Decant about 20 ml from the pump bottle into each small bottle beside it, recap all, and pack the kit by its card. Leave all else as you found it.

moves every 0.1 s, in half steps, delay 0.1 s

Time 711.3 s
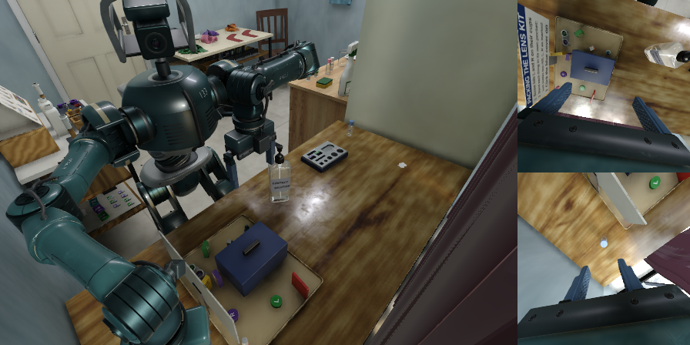C541 R460627283500600500597500525050e400583326 L488606374500600501572499570110e524560439

hold
hold
hold
hold
R500538500
R500578500
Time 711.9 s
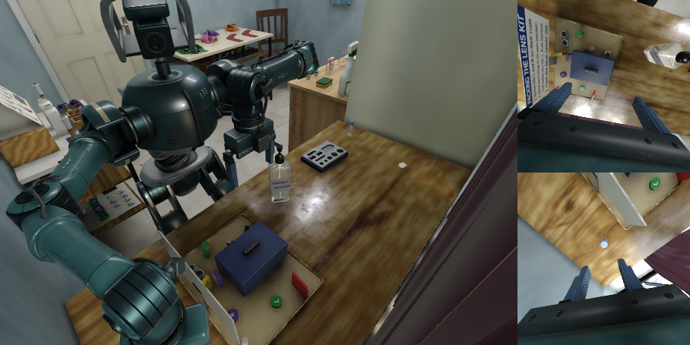C541 R460627283500600500597500525050e400584326 L488606374500600501572499570110e524560439

R500612500
R500622500
R500616500
R502596501
R502554501
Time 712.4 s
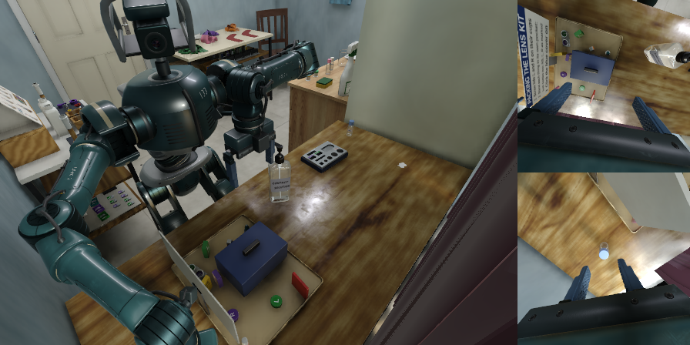C541 R460656283500600500597500525050e399597326 L488606374500600501572499570110e524560439

hold
hold
hold
R500500500
hold
R498506499
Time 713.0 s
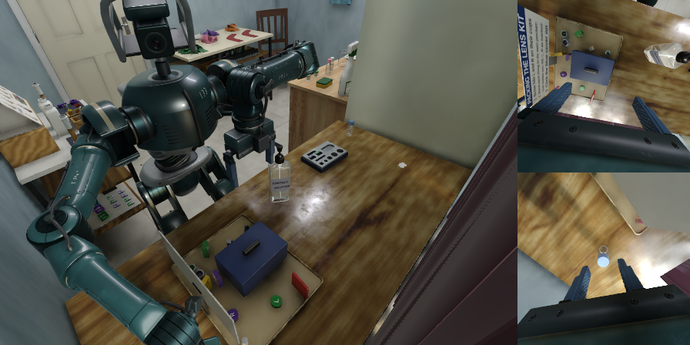C541 R460660283500600500597500525050e399598326 L488606374500600501572499570110e524560439

R498518499
R499528497
R501532498
R501532498
R500532500
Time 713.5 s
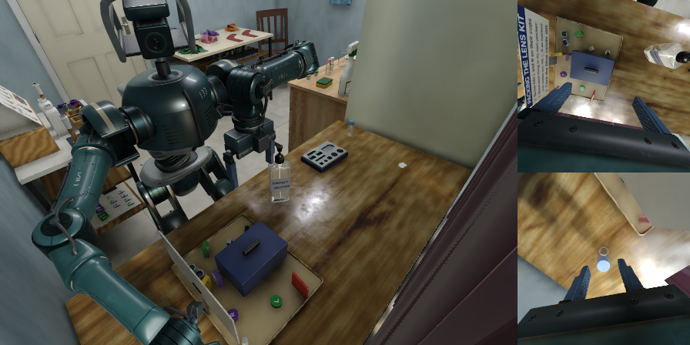C541 R460667283500600500597500524050e400601326 L488606374500600501572499570110e524560439

R499524502
R500512500
hold
R500500500
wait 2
R500498500498500499482
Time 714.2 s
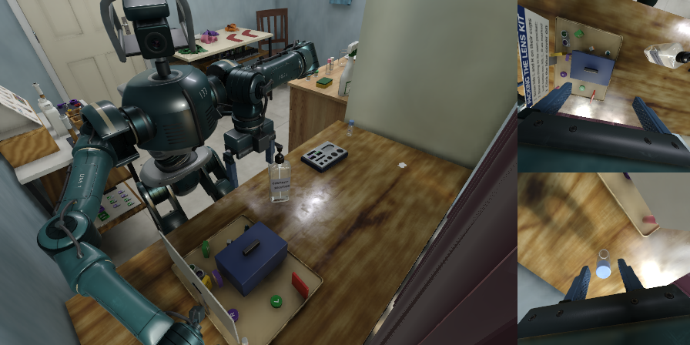C541 R460670283500600500597500525050e401603327 L488606374500600501572499570110e524560439

R498498499498500499468
hold
hold
hold
hold
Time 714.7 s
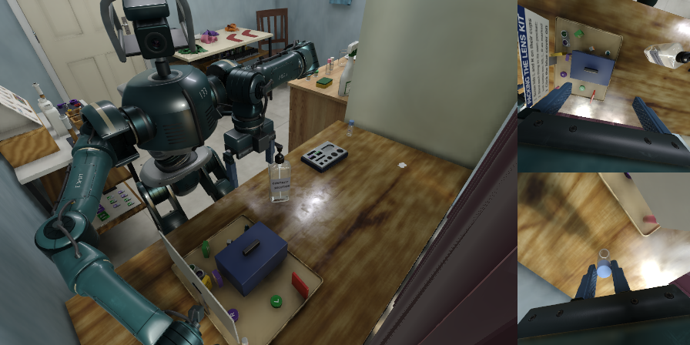C541 R460670283500600499597500525023e400602327 L488606374500600501572499570110e524560439

hold
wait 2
R500470500 L524520522
R502440501 L547540544
R502416501 L567556564
R501412503 L575564572
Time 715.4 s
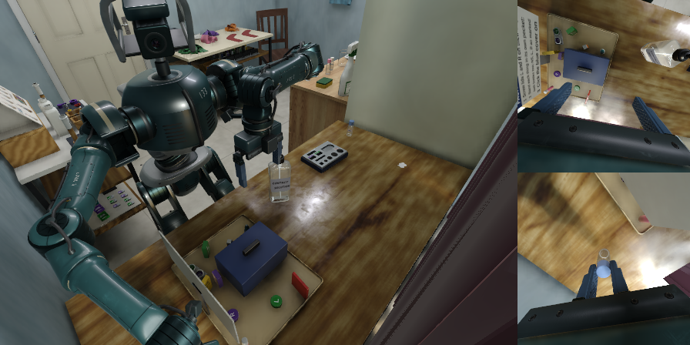C541 R460660283500600499597500525023e398598326 L496613382500600501572499570110e531564447

R498406499 L580568576e555536592
R500408500 L580568577
R500408500 L580566577
R500408500 L578568575
R503408499 L581568574
